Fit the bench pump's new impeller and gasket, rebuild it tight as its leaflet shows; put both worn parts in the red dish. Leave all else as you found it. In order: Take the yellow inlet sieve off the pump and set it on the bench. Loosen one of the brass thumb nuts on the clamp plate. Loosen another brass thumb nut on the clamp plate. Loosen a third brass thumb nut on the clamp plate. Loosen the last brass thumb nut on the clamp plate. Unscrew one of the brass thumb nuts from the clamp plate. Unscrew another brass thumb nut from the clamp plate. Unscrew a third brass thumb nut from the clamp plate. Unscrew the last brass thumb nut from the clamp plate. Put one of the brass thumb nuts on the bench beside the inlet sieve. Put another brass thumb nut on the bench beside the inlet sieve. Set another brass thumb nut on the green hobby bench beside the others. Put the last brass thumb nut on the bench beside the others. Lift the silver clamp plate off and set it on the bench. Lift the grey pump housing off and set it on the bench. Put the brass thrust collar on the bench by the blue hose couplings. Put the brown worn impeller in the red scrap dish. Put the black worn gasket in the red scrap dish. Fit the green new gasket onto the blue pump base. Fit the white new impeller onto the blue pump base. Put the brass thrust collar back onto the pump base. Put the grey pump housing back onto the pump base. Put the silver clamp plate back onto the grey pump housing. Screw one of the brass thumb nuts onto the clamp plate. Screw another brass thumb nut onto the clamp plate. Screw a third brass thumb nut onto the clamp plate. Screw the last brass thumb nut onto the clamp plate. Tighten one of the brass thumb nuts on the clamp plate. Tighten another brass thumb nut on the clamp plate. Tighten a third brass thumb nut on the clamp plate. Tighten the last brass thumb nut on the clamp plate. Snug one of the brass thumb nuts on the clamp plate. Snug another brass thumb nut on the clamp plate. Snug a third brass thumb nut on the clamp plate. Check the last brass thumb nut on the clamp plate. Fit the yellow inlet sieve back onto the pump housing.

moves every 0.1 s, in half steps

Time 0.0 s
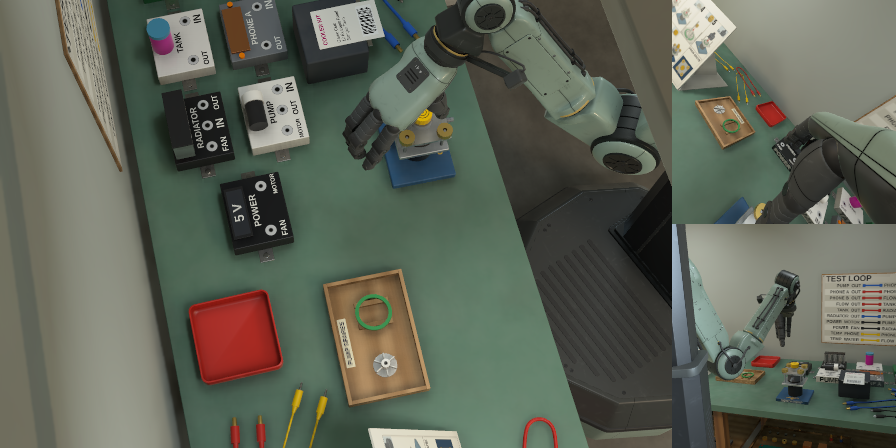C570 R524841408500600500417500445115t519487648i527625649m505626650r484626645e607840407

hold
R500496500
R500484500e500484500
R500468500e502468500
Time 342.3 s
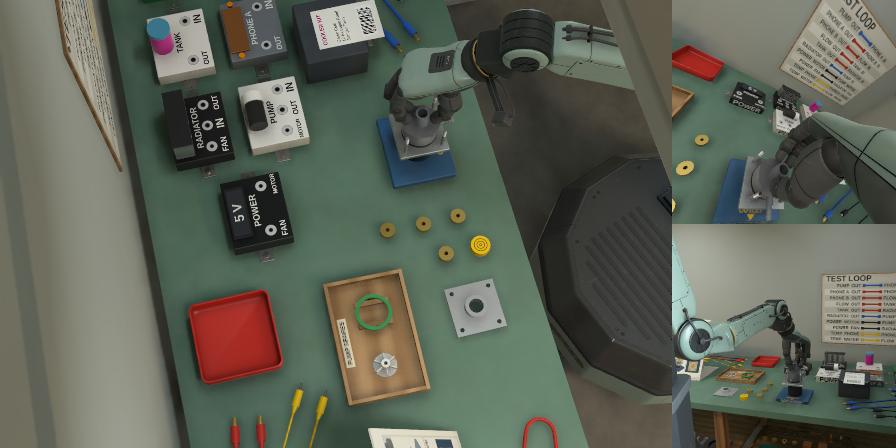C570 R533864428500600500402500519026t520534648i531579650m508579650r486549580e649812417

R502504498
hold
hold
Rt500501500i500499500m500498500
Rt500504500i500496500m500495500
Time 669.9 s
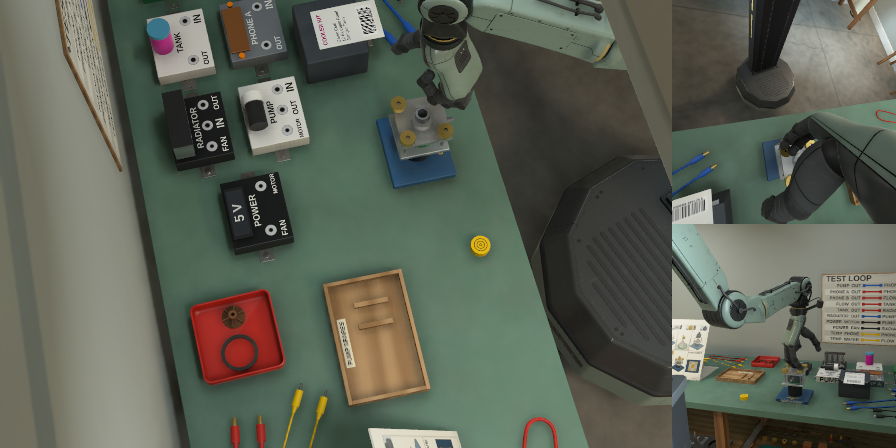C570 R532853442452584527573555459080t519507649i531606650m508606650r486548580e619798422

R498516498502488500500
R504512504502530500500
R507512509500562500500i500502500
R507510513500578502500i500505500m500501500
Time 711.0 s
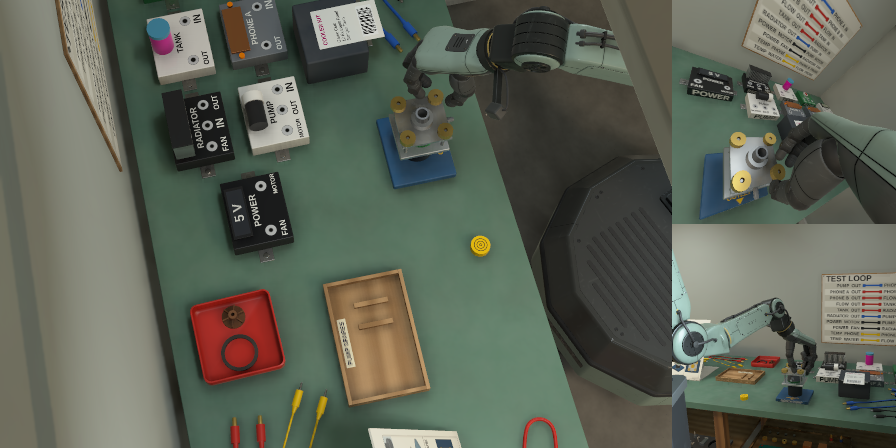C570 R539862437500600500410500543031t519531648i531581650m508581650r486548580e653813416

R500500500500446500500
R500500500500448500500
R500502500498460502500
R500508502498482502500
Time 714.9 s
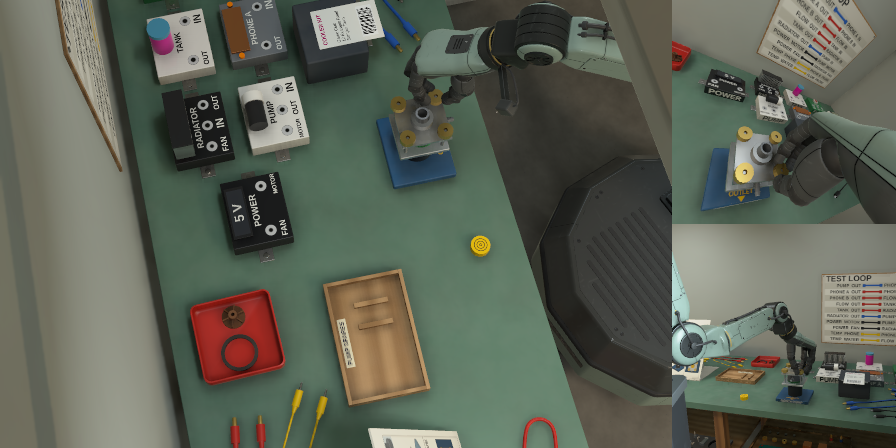C570 R539865437500600500409500542013t516540647i531571650m508573649r486551568e654813416

R500500502502554498500
R500500502500552500500
R502500502500546500500
R502500502500534498500t512532487r500501500
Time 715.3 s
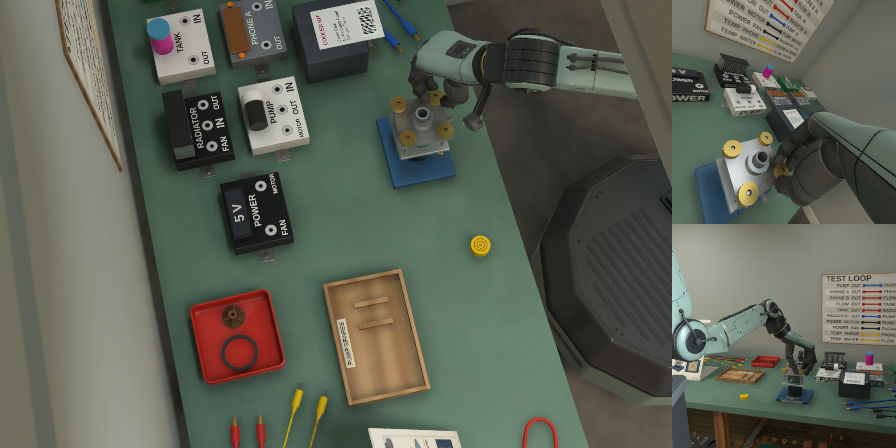C570 R539865437499600500430499571012t513540647i531570649m508573649r486551567e651812414

R502500502500518498500
hold
hold
R502500502t511526491i498489496m499487494
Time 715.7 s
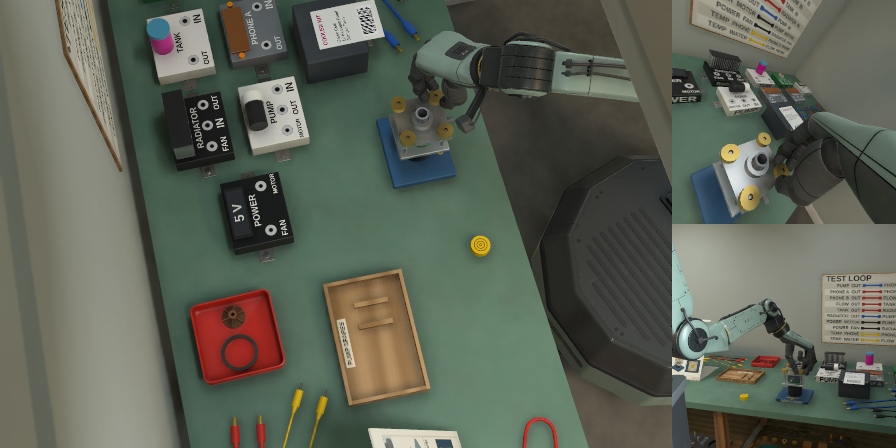C570 R539865437499600500433499574012t514540647i531569649m508573649r486552567e649812414

R502500500t504510497i499496498m500495498
R502500498t499500500i500501500m500501500
Rt500499500
Ri499501500
Rt501499500m500500499
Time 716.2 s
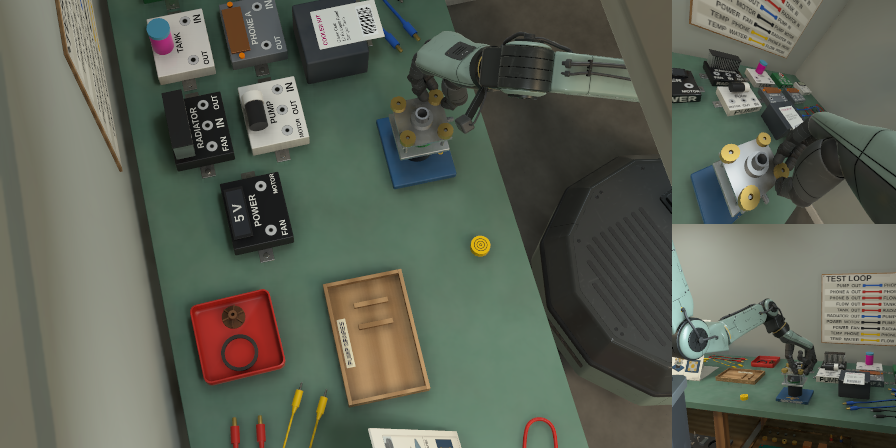C570 R539865437500600500433500575016t513538647i531572650m508575650r486552567e649812414

Rt501498500i499502500m500502500
Rt502493500i500508500m500506500r500499503
R500500500t504493501i500511500m500508500r500499506
Rt504495501i500511500r500499506
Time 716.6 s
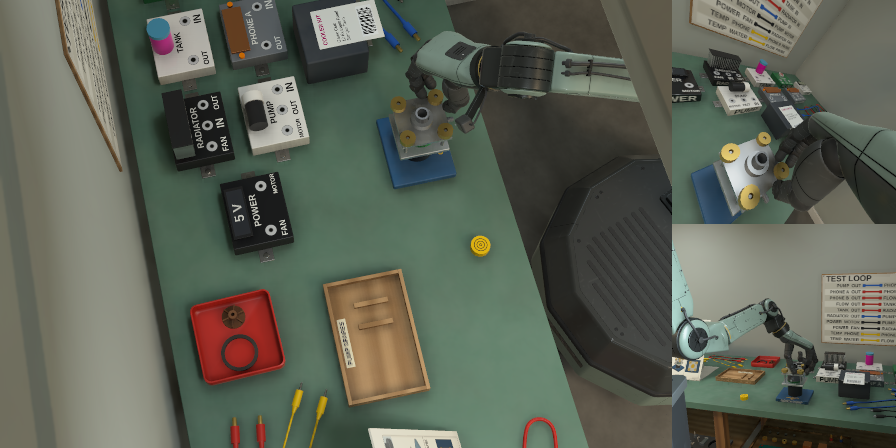C570 R539865436500600500433500575030t516532648i531580650m508582649r486551571e649812414

R500496500t504499501m501501500r500499507
R500482500i500501500r500499506
R500464500500498500500i500497500r500498505
R498454498500494500500t501500500m500499500
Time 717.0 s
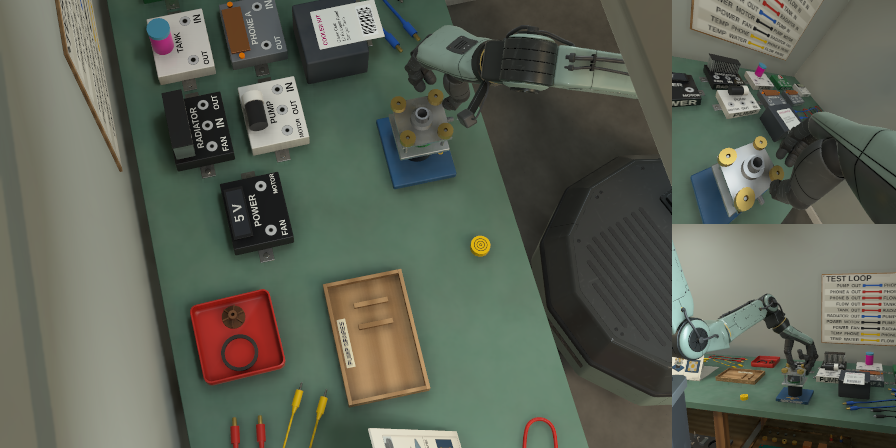C570 R539859436500600500433500574031t519532649i531582650m509582649r486549579e649812414

R497452494500486500500
R488458483500468498500r500500501
R479468470500452500500
R473480461500444500500
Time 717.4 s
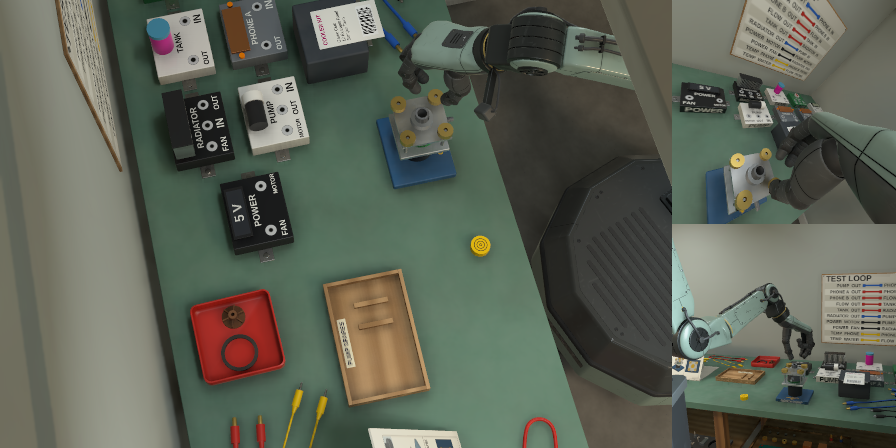C570 R536851431500600500415500552031t519532649i531581650m508581649r486549580e648812414

R472490455500442500500
R468500455498442500500
R470510455498442500500
R475522464498446502500
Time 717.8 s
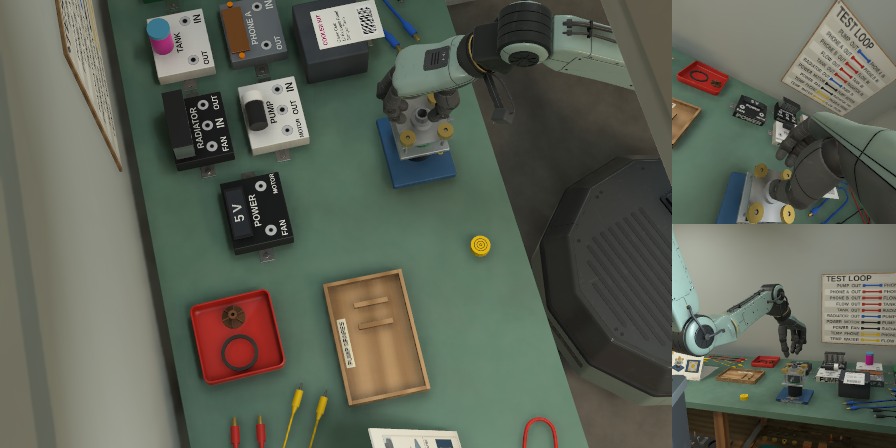C570 R529852421501600501401501510031t519532649i531581650m508581649r486549580e644810415

R482528474498456502500
R491528487498472500500
R499526494498486500500
R500516498
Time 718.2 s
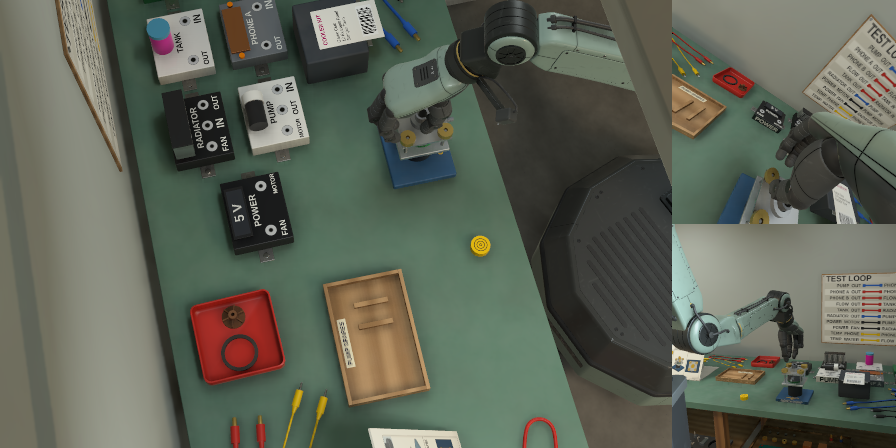C570 R528858419501600500400501491031t519532649i531581650m508581649r486549580e642810417

hold
hold
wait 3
R500516500
R500532500
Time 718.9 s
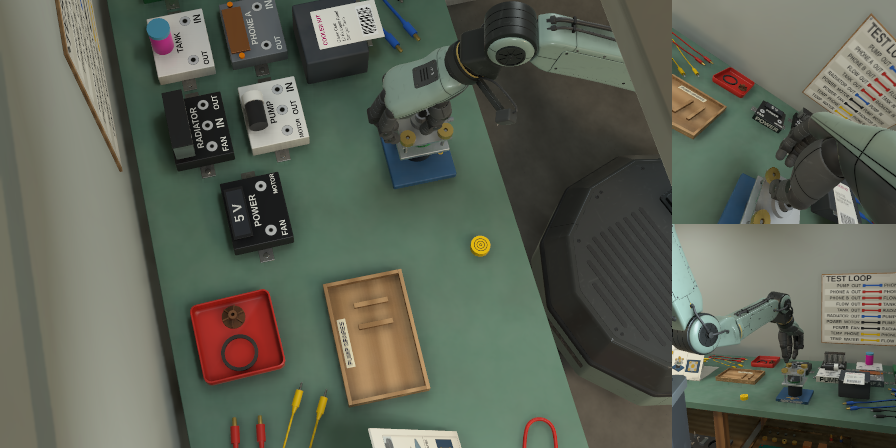C570 R527859419500600500400500492031t519532649i531581650m508581649r486549580e642810417

R500532500
R500524500
R500512500
hold
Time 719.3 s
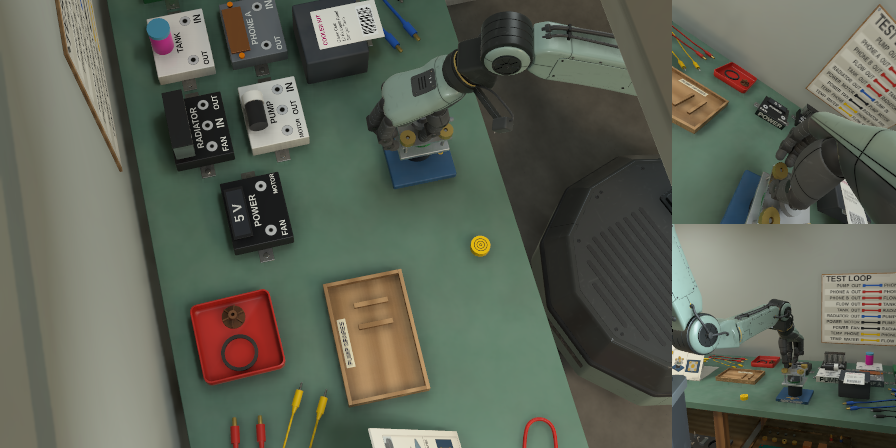C570 R527864419500600500400500491031t519531649i531581650m508581649r486549580e642810417

hold
Rt500501500m500499500
Rt500505500i500496500m500496500
hold
Rt500505500m500496500
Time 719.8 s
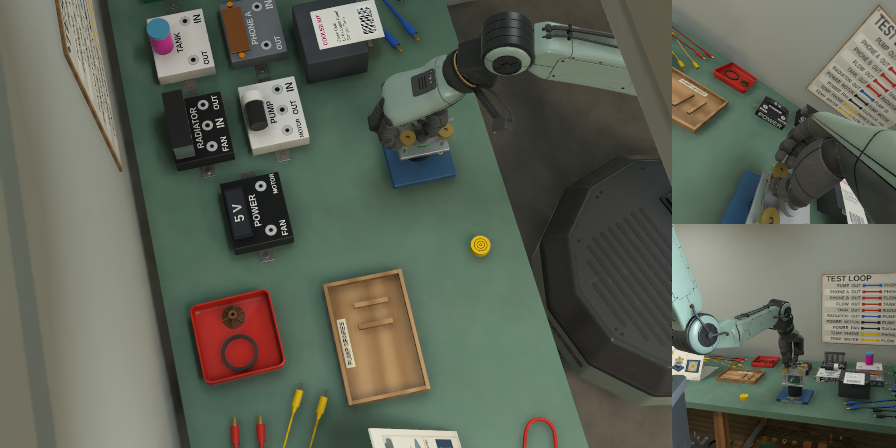C570 R527864419500600500400500492023t519536649i531578650m508578649r486549580e642810417

Rt500504500i500496500m500496500
Rt500504500m500496500
Rt500499500i500496500m500496500
Ri500501500m500496500
Rt501508498i499498499m500498499r500500499
Rt502522493i499492497m499492496r500500497
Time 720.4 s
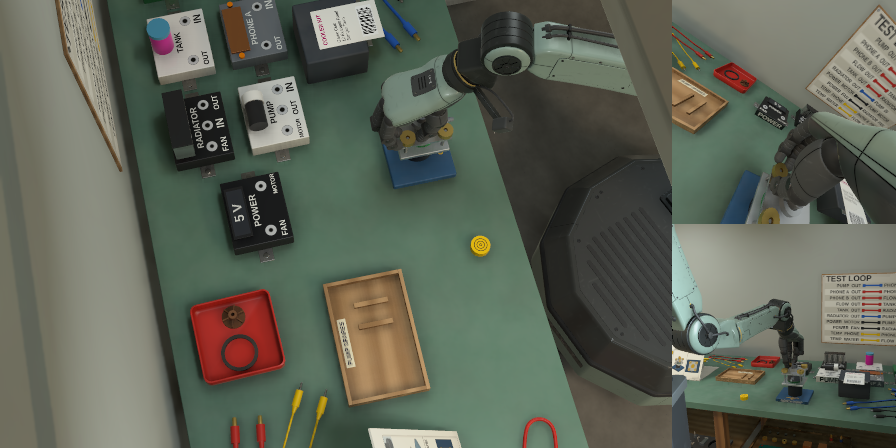C570 R527864419500600500400500492019t519536649i531575650m508573650r486549580e642810417

Rt503527491i498489497m499490495r500500496
R500500500500500502500t502521493i499491497m499491496
Rt503523492i498489496m499490495r500500497
Rt504526491i498487496m499488495r500500497
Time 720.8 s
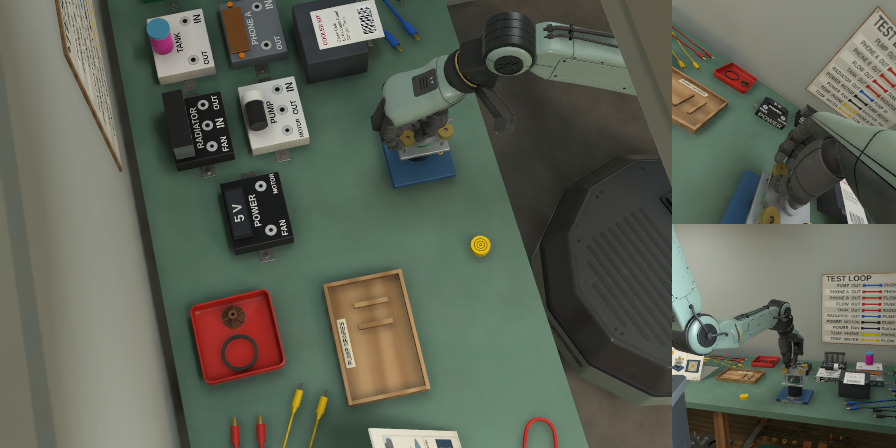C570 R528865419500600500400500491015t519540648i531574649m508573649r486549575e643810417

Rt504527490r500500497
Rt504529489i498486496m500487495r500501497
Rt505532487i498485495m500486494r500501497
Rt505533486i498484494m500486493r500501497
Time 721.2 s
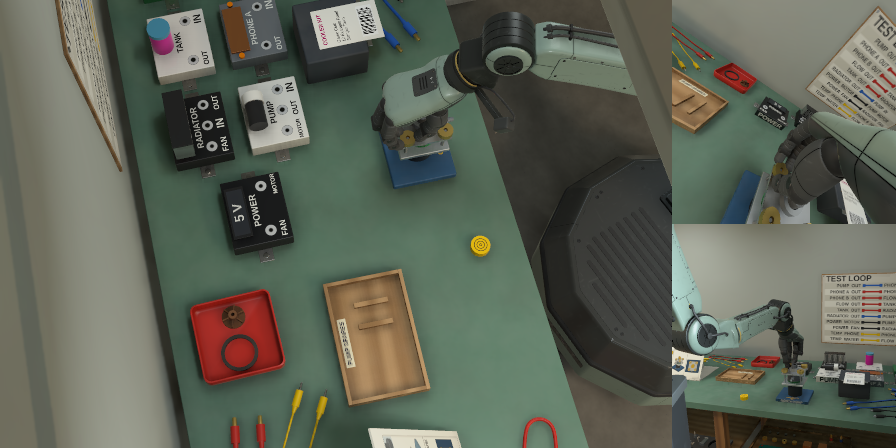C570 R528864419500600500400500491014t519540648i531574649m508572649r486550571e643810417

R498500500500502500500r500501497
R498500500500516500500r500501497
R498500498502532500500
R498500498502542500500
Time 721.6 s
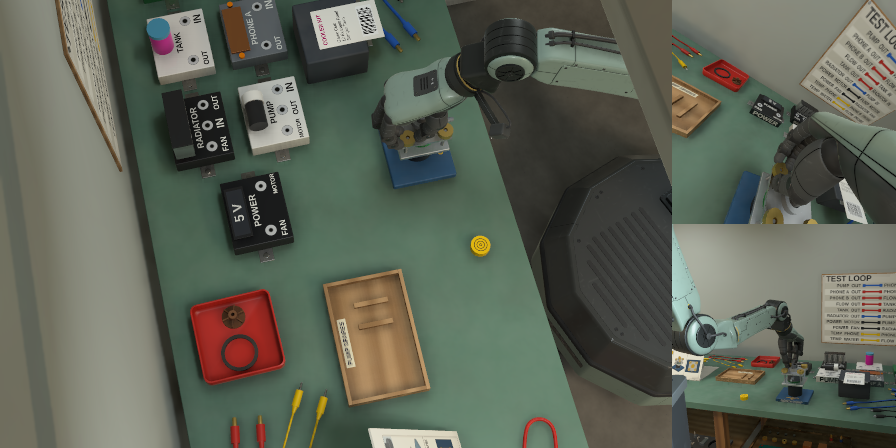C570 R528865419500600500400500503014t517540648i531573649m508572649r486551568e644810415

R498500500500546500500
R498500500500550500500
R498500500500550500500t509532487i497486495r500501500
R498500500502544500500
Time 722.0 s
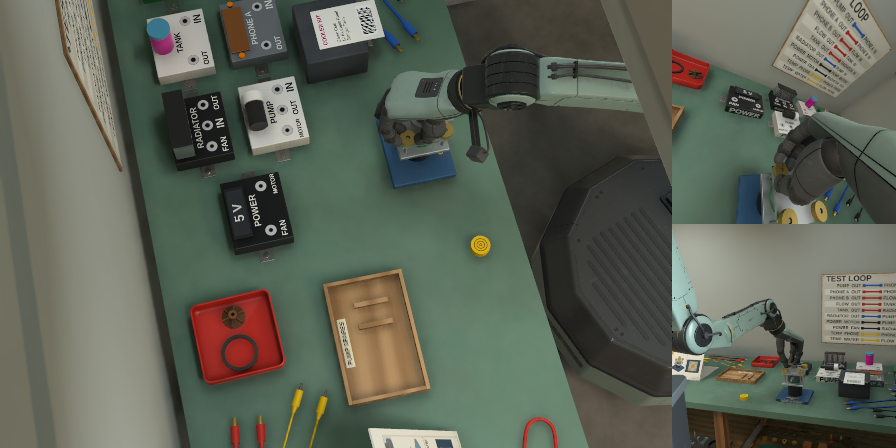C570 R528865419500600500408500539014t515540648i531572649m509573649r486551568e643810413

R498500500502538500500
R498500500500522500500
R498500500500508500500t510533487
hold
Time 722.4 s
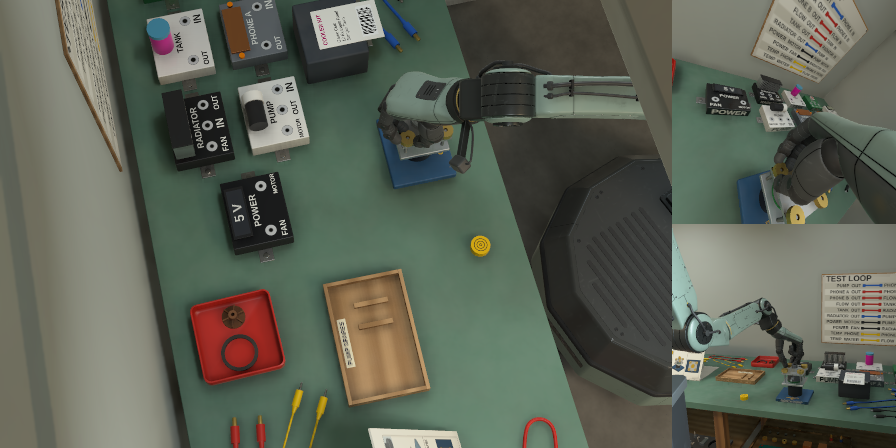C570 R528865419499600500416500554014t516540648i531572649m509573649r486552568e642810411

hold
R498500502500518500500t511533487
R498500500500534500500
R498500500500544500500
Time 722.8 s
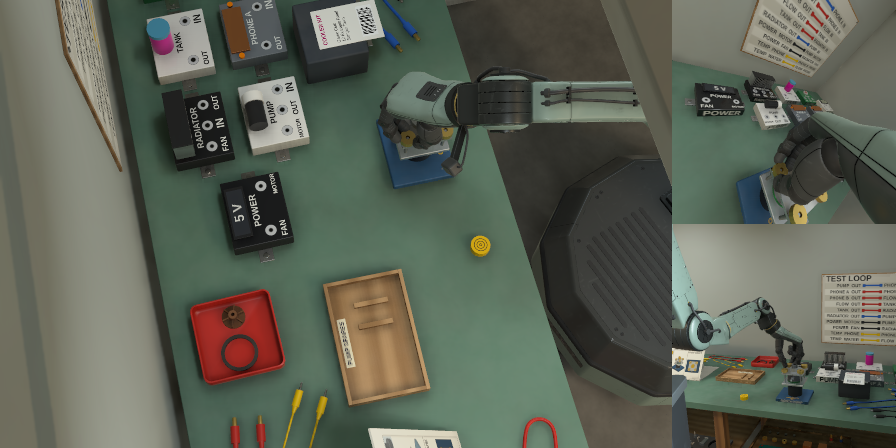C570 R528865419499600500423500564014t517540648i531573649m509573649r486552568e640809410

R498500500500548500500
R498500500500546498500t512533486i497485494
R498500500500540498500
R496500502502524500500
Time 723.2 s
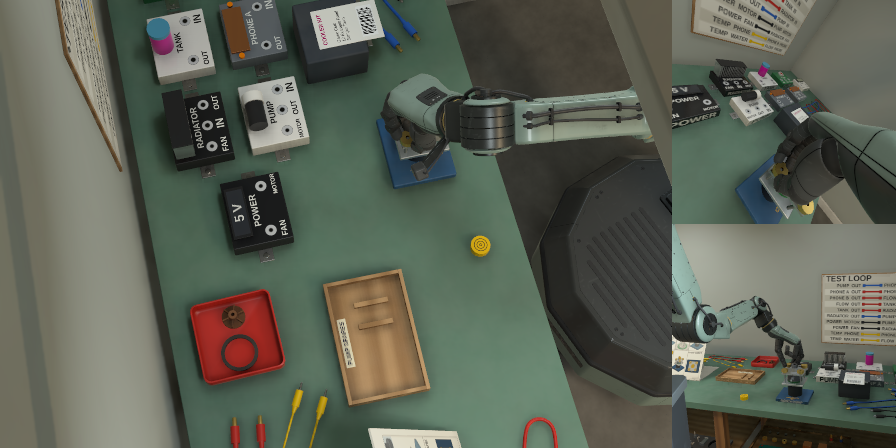C570 R528865418500600500445500584013t516540648i531572649m508572649r486552568e632806407

R498498502
hold
hold
R500498502t507525491i497489496m499489495
R500500500500502500500t502509498i499496499m500496499
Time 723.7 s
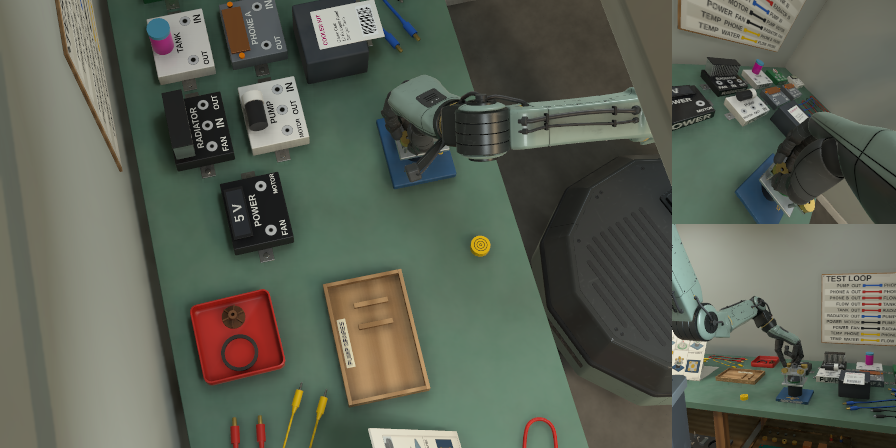C570 R527865418500600500451499587013t520540648i531572649m508573649r486552568e632805406

Rt499500500i500501500m501500500
Rt500499500m500501500
R502500500i500501500
Rt501500500i500501500m500501500
Rt500498500i500503500m500503500
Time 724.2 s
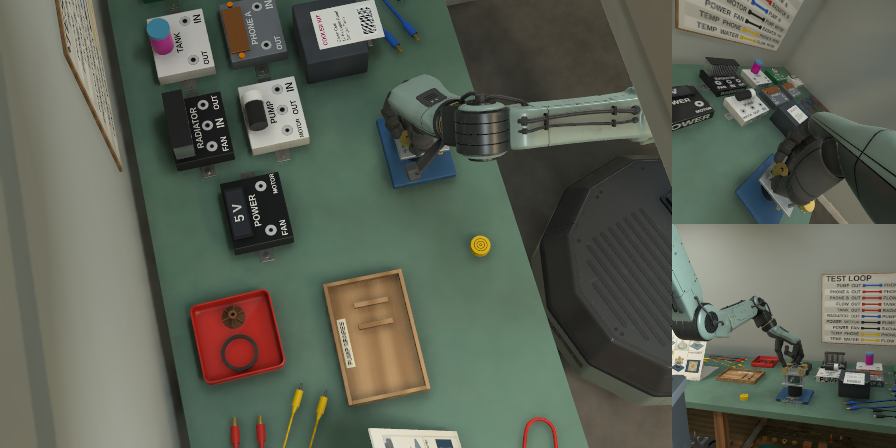C570 R527865418499600500452499588017t519538648i532574649m508574649r486552568e631805406

Rt500493500i500508500m500507500r500499503
Rt500492500i499509501m500508500r500499506
Rt500495500i499506501m500504500r500499506
Ri499501500r500499507
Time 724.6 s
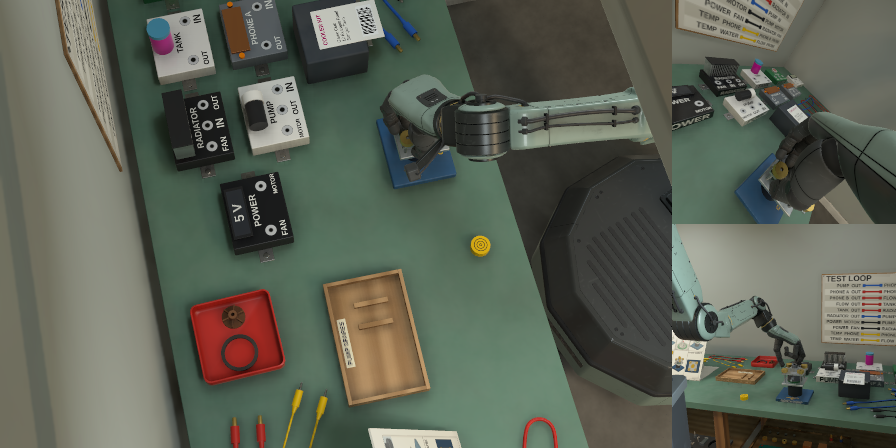C570 R528865418500600500452499588033t519531649i531583650m508582649r486550573e632805406

R500494498i500498500r500499506
R500488500500496500500r500498505
R500490502500478500500
R500494504500460500500
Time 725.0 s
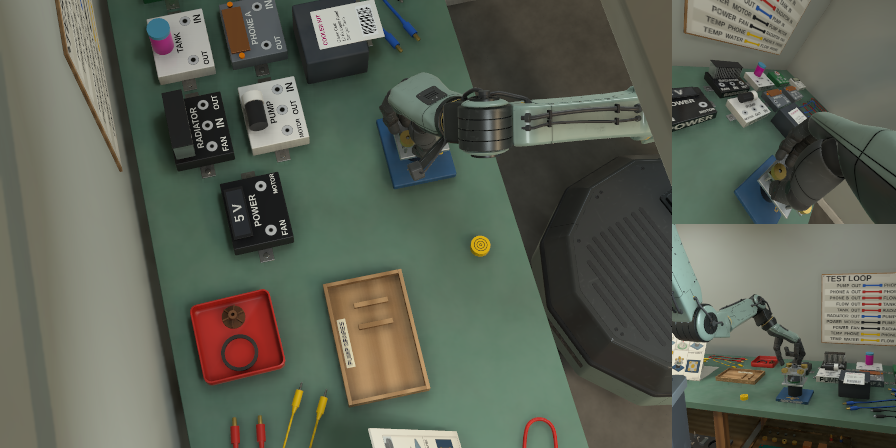C570 R528863418500600501445499584032t519530649i531581650m508582649r486548579e633806407

R500496504500446500500
R500498502500438500500
R500500500498438500500
R500500500498440500500
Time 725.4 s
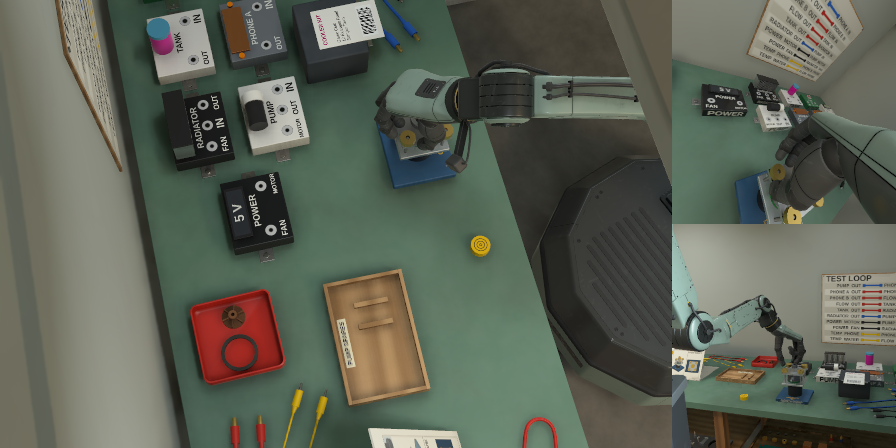C570 R528862419501600500415500552032t519530649i531581650m508582649r486548579e641809411

R500500502500442502500
R500500502500444502500
R500500500498446500500
R498500500498448500500
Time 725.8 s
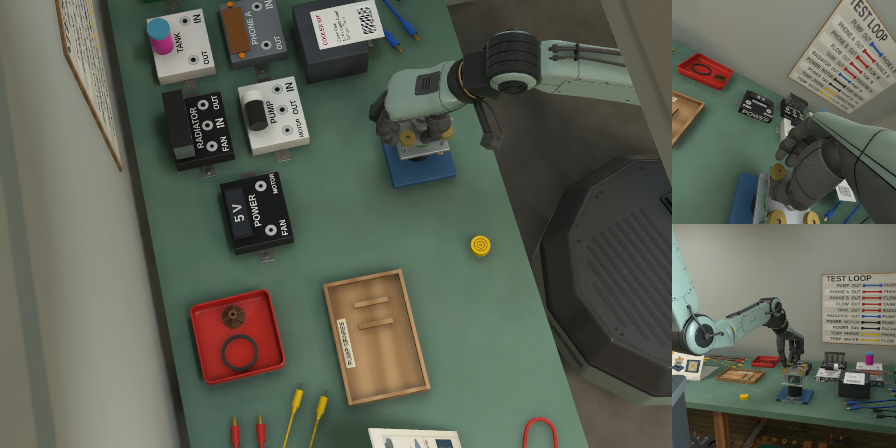C570 R528863419500600501401500511032t519530649i531581650m508582649r486548579e644810415

R498502502498458502500
R500506500498480502500
R500510500
R502510500
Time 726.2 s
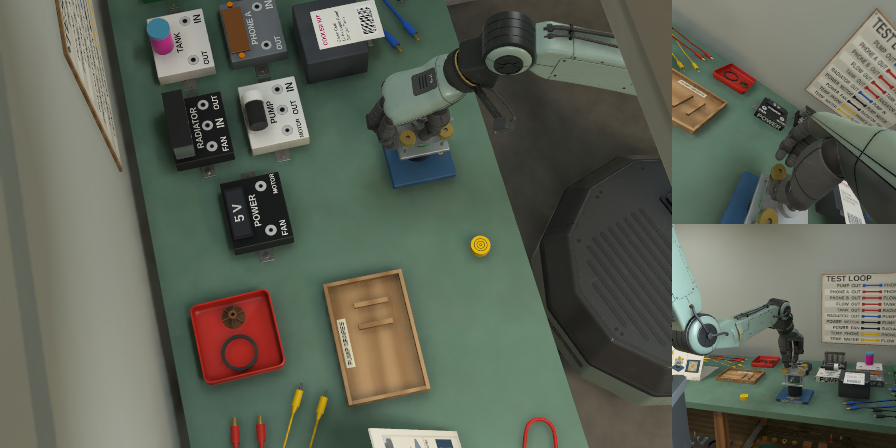C570 R527864419499600500400499491032t519530649i531581650m508582649r486548579e643810417

R502506500500500500500
R500502500
hold
Rt501501500
hold
Rt500502500i500498500m500498500
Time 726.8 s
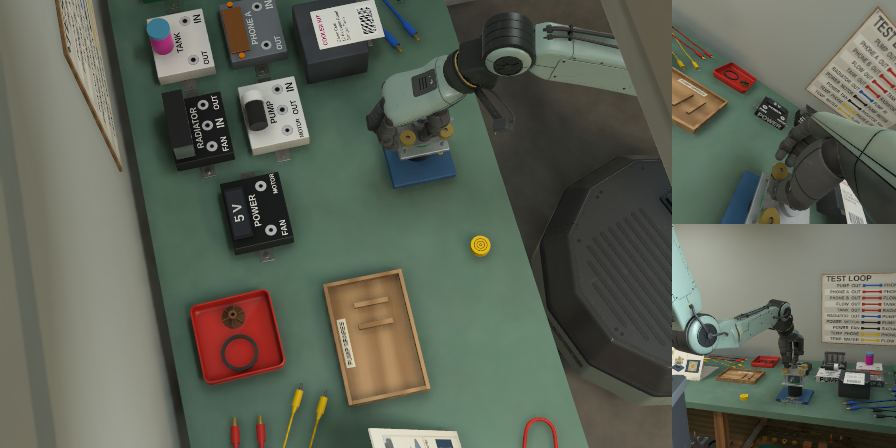C570 R527864419499600500400500491031t519531649i531581650m508582649r486548579e643810417

Rt500505500i500495500m500496500
hold
Rt500504500i500495500m500496500
Rt500504500i500495500m500496501
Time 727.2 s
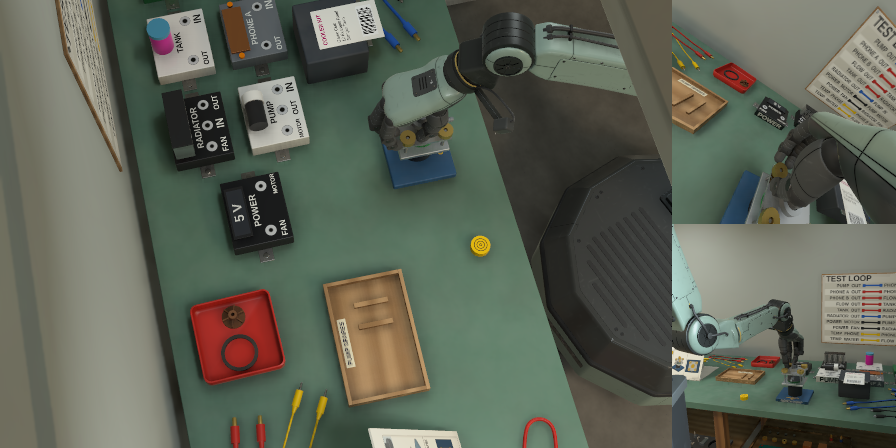C570 R527864419499600500400500491022t519535649i531575650m508577649r486548579e643810417

Rt500504500i500495500m500496501
Rt500499500i500499500m500496500
Rt500499500m500494500
Rm500494500
Rt501512497i499493498m500496498r500500499
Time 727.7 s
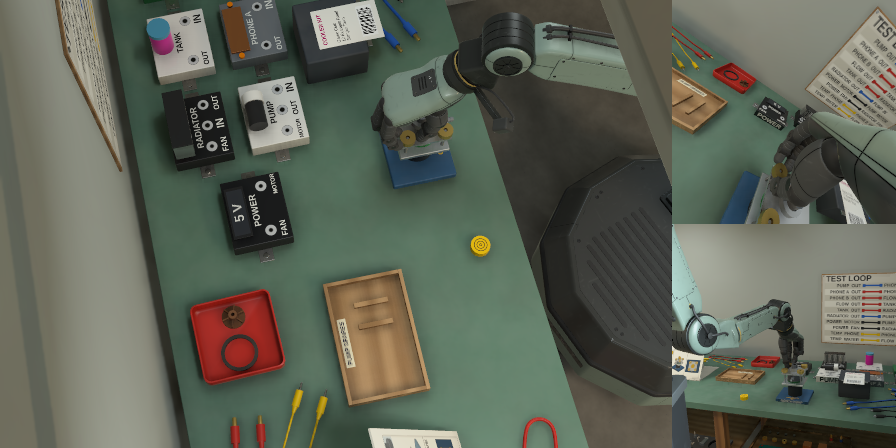C570 R527864419499600500400499492019t519535649i531574650m508572651r486548579e643810417

Rt502526492i498487496m499491495r500500497
Rt504537486i497482494m499486492r500500496
Rt503530489i497485495m499487494
Rt503524492i497487496m500490495r500500497
